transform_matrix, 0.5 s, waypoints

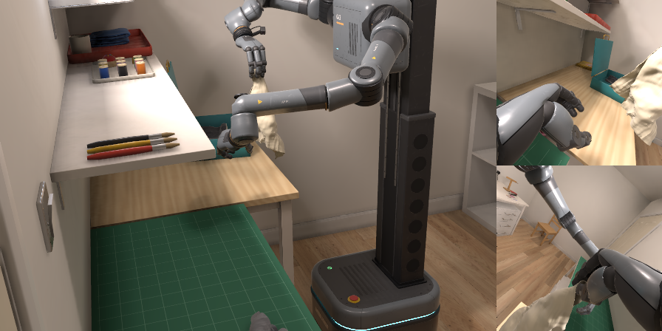R 461 42 1166, -1 30 -95, -6 95 30, 0, tips 13 46 120, 24 53 123, 6 58 124, -13 51 121. L 576 190 973, -49 -52 -70, -72 70 -1, 40, tips 17 -18 124, 26 -75 125, 6 -75 125, -15 -75 121. Base. Camera 956 1779 1581, -23 -90 -38, -96 27 -6
right matrix: -0.998 -0.065 -0.011 0.461 -0.065 0.950 0.304 0.042 -0.009 0.304 -0.953 1.166; gripper: 0.000; thumb: 0.013 0.046 0.120; index: 0.024 0.053 0.123; middle: 0.006 0.058 0.124; ring: -0.013 0.051 0.121
left matrix: -0.494 -0.718 -0.490 0.576 -0.500 0.695 -0.516 0.190 0.711 -0.010 -0.703 0.973; gripper: 0.040; thumb: 0.017 -0.018 0.124; index: 0.026 -0.075 0.125; middle: 0.006 -0.075 0.125; ring: -0.015 -0.075 0.121
base: 0.000 0.000 0.000

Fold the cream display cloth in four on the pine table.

right matrix: -0.937 -0.338 -0.093 0.446 -0.350 0.906 0.237 0.053 0.004 0.255 -0.967 1.168; thumb: 0.020 0.062 0.112; index: 0.023 0.043 0.119; middle: 0.006 0.050 0.121; ring: -0.013 0.052 0.121
left matrix: -0.529 -0.663 -0.529 0.578 -0.465 0.748 -0.473 0.189 0.710 -0.004 -0.705 0.974; gripper: 0.042; thumb: 0.017 -0.019 0.124
base: 0.000 0.000 -0.001
